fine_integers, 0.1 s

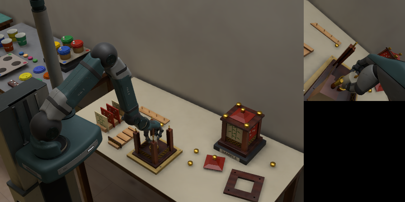R 159 480 107, 0 0 -100, 23 97 0, 30, tips 15 23 124, 24 67 126, 6 68 126. Base. Camera 1090 -585 1361, -53 61 -59, 79 61 -7
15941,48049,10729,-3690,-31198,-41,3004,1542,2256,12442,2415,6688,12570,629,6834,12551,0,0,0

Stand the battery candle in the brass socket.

15931,48058,10511,-3820,-31130,72,1501,1501,2820,12333,2400,6394,12464,615,6443,12416,0,0,6
